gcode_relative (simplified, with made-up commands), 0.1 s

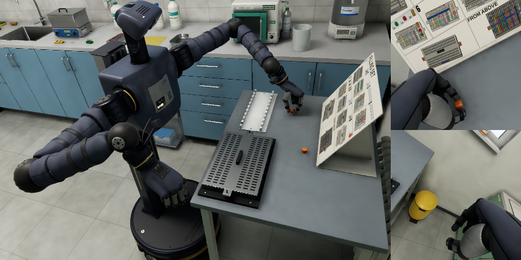R 459 -401 1083, 0 0 -100, 100 0 0, 5, tips 15 33 124, 16 61 125, 6 44 74, -10 40 66, -21 39 59. L 553 346 908, 3 -15 -99, -97 -25 0, 5, tips 16 -31 124, 16 -60 126, 7 -44 68, -10 -41 60, -21 -40 55. Base. Camera 834 -764 1707, -48 63 -61, 85 52 -13

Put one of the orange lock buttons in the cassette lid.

T1 G91 G1 X0.0 Y0.0 Z0.0 A0.0 B0.0 C0.0 S4.9
T2 G91 G1 X0.1 Y-0.2 Z0.7 A4.1 B1.4 C0.0 S0.0
